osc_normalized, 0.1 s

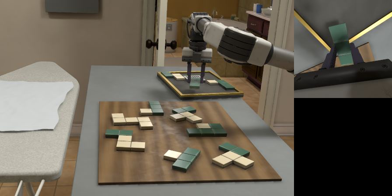R 561 -361 78, -1 1 -100, -92 39 1, 37. Base. Camera 1121 1035 495, -24 -92 -32, -97 24 4

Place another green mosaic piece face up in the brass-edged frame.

[0.022, -0.151, 0.000, 0.008, -0.003, 0.075, 0.55, 0.000, 0.000, 0.000]
